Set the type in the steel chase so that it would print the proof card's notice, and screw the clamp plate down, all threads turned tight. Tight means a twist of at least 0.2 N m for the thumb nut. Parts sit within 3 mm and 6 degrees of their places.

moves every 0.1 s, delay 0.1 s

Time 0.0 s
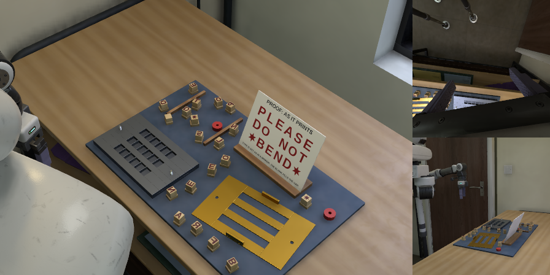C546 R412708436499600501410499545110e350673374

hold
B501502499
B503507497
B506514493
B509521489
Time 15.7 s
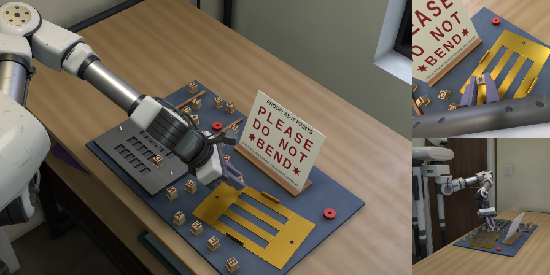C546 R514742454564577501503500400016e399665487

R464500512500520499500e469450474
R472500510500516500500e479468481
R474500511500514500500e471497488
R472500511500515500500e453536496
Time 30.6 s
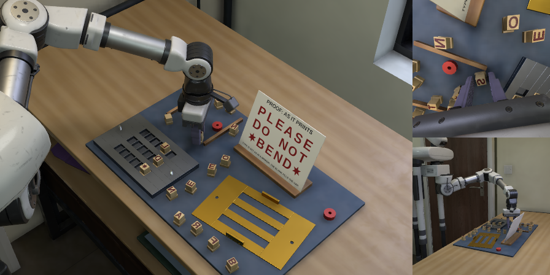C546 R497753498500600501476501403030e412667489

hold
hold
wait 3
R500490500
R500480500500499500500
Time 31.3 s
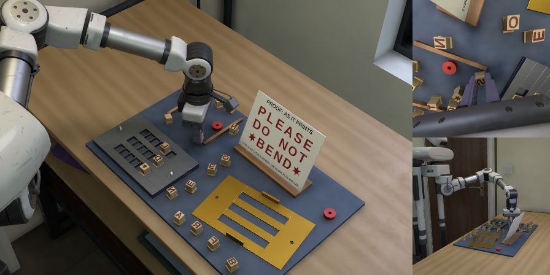C546 R497752498500600501476500403016e411666489

R497474500500492500500
R493476500500482500500
R486485500500468500500e484495497
R482494500500456500500e480500498
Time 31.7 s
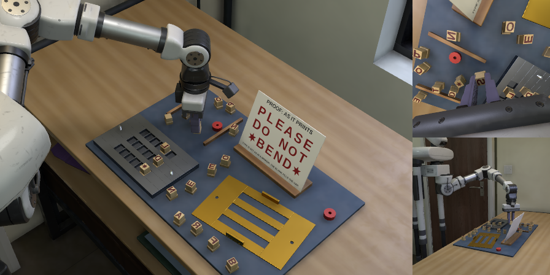C546 R495744497500600501492501400016e409662487

R478500500500448500500e479501498
R478500500500445501500e479503498
R478500499500444501500e478499496
R478500499500444500500e480498495
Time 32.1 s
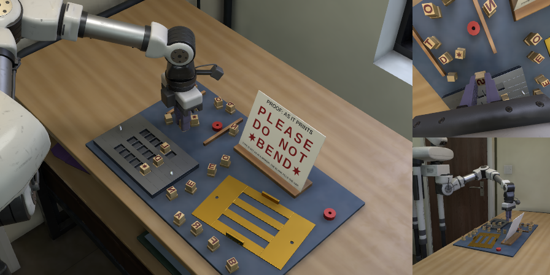C546 R486743497500600500566500425016e399662486

R477500500500445500500e477501495
R478500500500445500500e477499494
R478500500500445501500e478503495
R478500500500445501500e477503494
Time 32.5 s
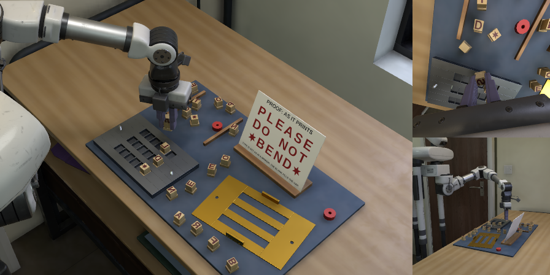C546 R477743497500600501600500491016e390662484

R478500499500445500500e479500493
R479500500500448500500
R484500499500459500500e487495493
R489501500500472501500e488509498
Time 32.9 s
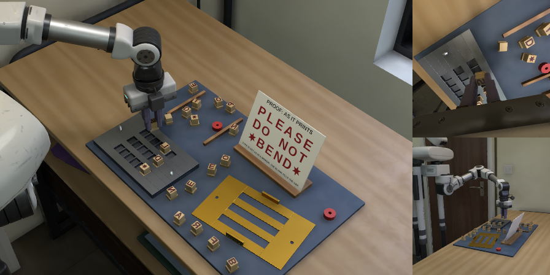C546 R469743497500600501583499556016e383660481

R495508500500486500500e492516502
R498514500500495500500e497514503
R500514499500499500500
R500510500
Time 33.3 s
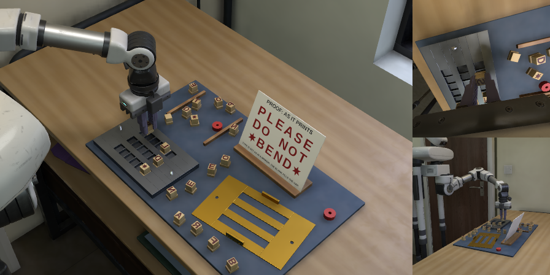C546 R467747497500600501575499566016e381665482

hold
hold
hold
R500501500
R500503500
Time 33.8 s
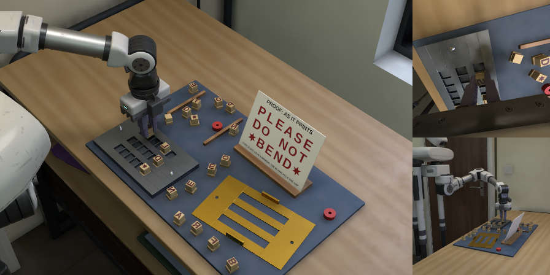C546 R467748497500600501574499567016e381666482

R501505499
R501505500
R500503500
hold
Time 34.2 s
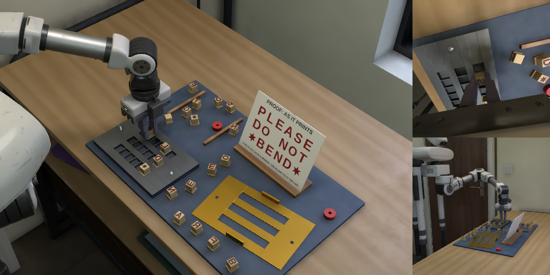C546 R467750497500600501575499567016e382667482

hold
R500502501
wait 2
R499502501
R499502500
R499502499
hold
R500502499
R500502500
R500503500
hold
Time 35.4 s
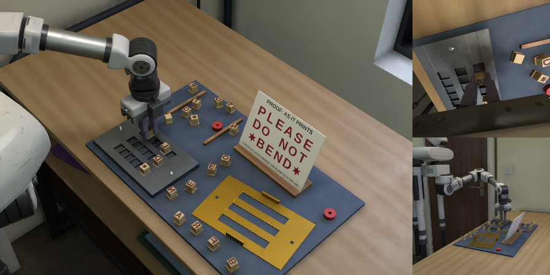C546 R467750497500600501575499567016e382667482

hold
R499502501
R499501501
R499501502
R500501502
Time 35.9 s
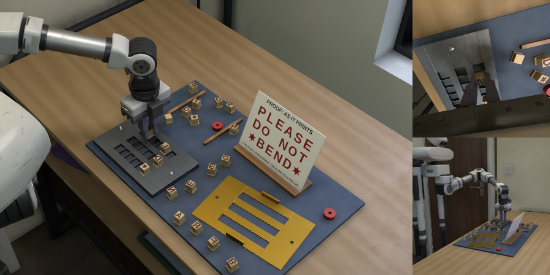C546 R467750497500600501575499567016e381667482

R501501501
R502501500
R501501499
R501501498
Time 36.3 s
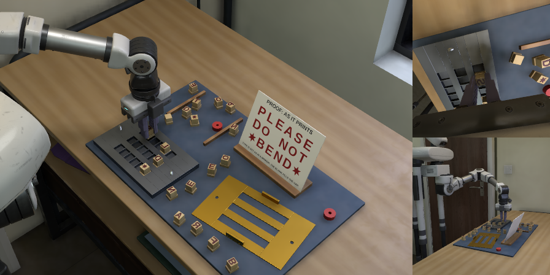C546 R467750498500600501574499567016e382667483

hold
R499501498
hold
R498501500
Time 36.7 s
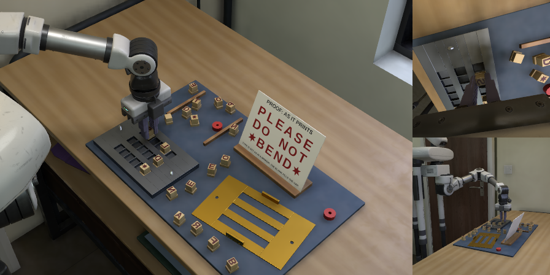C546 R467750497500600501575499567016e381667482

R498501501
hold
R500502501
R501503501
hold
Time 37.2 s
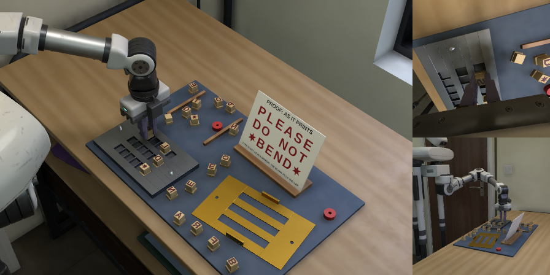C546 R467750497500600501575499567016e381667482

R501503501
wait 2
R501502500
hold
R502501501
R501501501
R500501501
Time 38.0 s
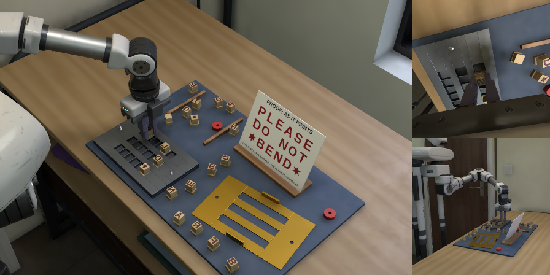C546 R467750497500600501574499567016e382667482

hold
R499501500
hold
R499501499
hold
R500502500
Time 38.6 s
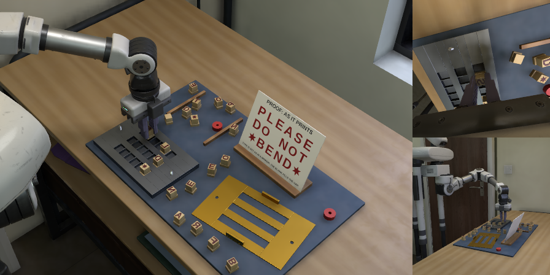C546 R467750497500600501575499567016e381667482

R500503501
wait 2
R500502502
R500501503
hold
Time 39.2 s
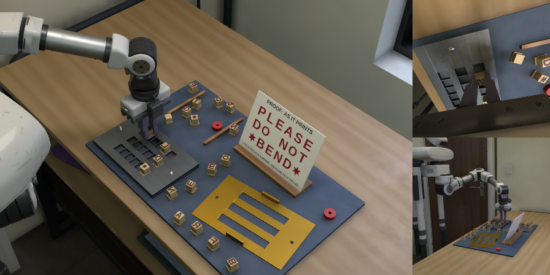C546 R467750498500600501575499567016e381667482

R501501501
R502501500
R502501499
R502501498
hold
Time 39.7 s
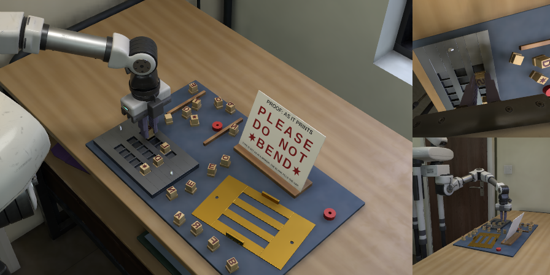C546 R467750498500600501574500567016e382667483

R501501498
R500501498
R499501498
R498501500
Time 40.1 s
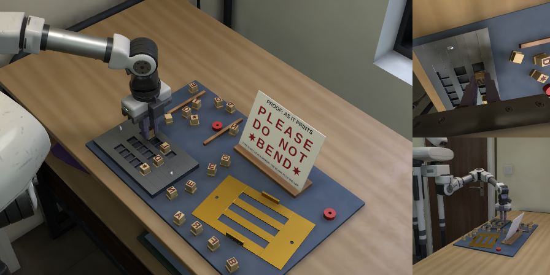C546 R468750497500600501575499567016e382667483

R497500501
hold
R497500502
R498501503
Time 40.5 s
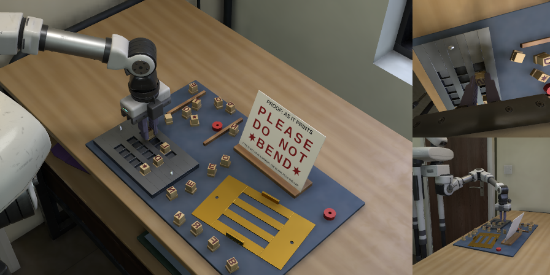C546 R467750497501600501575499567016e381667482

R498501504
R500501503
R501502501
R502503499
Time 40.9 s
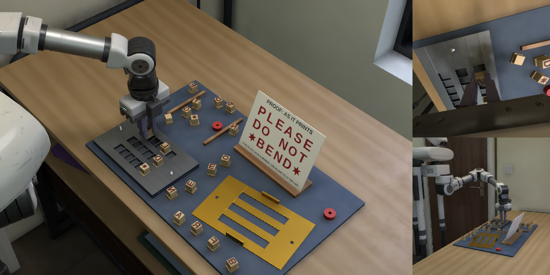C546 R467750498500600501575499567016e381667482

hold
hold
hold
R501495499
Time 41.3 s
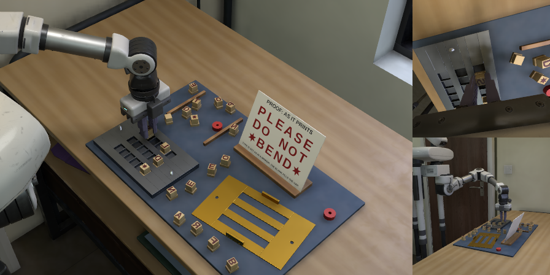C546 R467750498500600502574499567016e382666482

R501487499
R500481500
R501481500
R510488502
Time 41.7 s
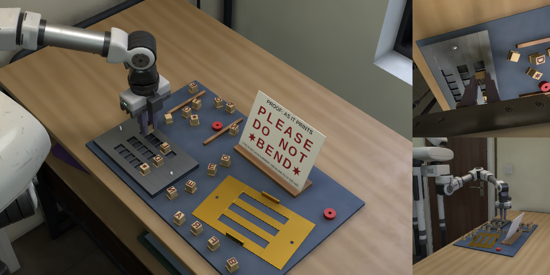C546 R467744497500600501575499567016e381664481

R522495505
R538500508
R549501511
R546504509
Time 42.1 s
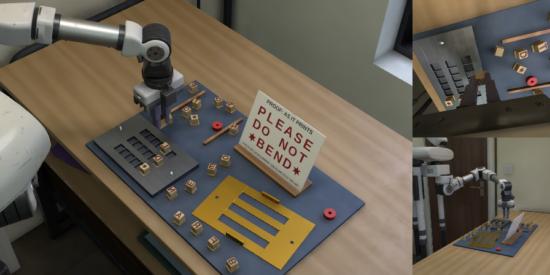C546 R480742500500600501575500567016e393665486

R533508507
R516514504
R506517502
R501515500
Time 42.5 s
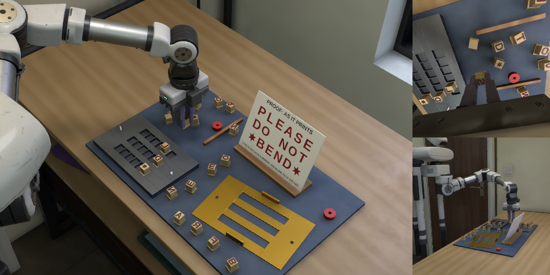C546 R489747502500600501575499567016e402668488

R500510500
hold
R499502500
hold
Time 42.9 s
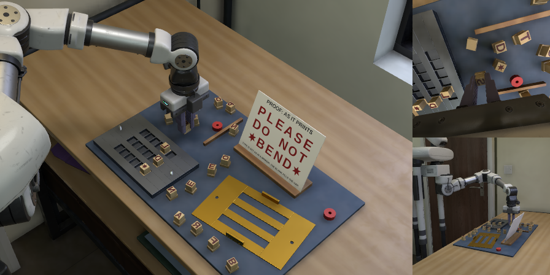C546 R490750502500600501575499567016e403669489

hold
hold
R500503500
R500506500
R500509500
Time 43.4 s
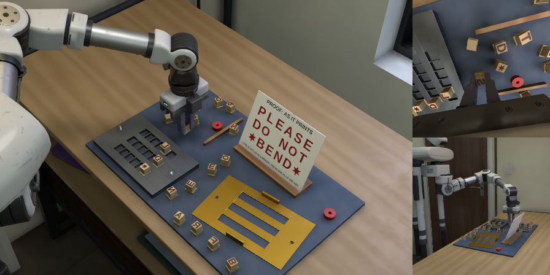C546 R489750502500600501575499567016e402670489

R500509500
R500508500
R500506500
hold
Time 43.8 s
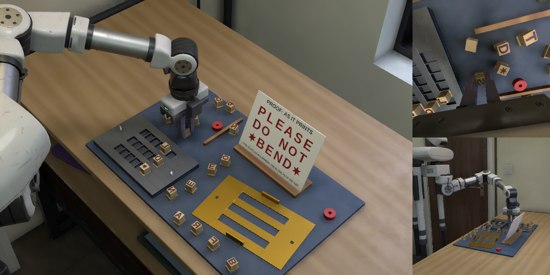C546 R489753502500600501574499567016e403671489

hold
R500504500500500500514
hold
hold
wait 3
